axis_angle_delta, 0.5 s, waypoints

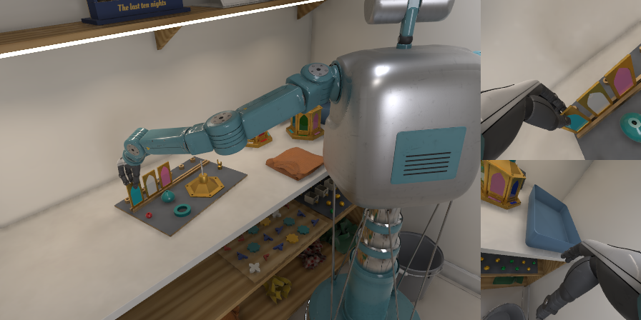R 399 -253 142, 0 0 -100, 100 0 0, 96, tips 15 -12 123, 21 106 124, 4 106 125. L 114 832 109, 2 3 -100, -66 -75 -3, 2, tips 15 -38 125, 21 -56 126, 4 -55 126. Base. Camera -878 512 733, 87 -4 -50, -8 -100 -6

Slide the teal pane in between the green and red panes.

right position: 0.0 0.0 0.0; rotation: -0.99 -0.14 0.05 0.1
left position: 0.0 0.0 0.0; rotation: 0.34 0.22 -0.92 0.5; gripper: 0.0; thumb: 0.1 -1.4 -0.5; index: 0.0 0.7 -0.3; middle: 0.0 0.6 -0.3
base: 0.0 0.0 -0.1
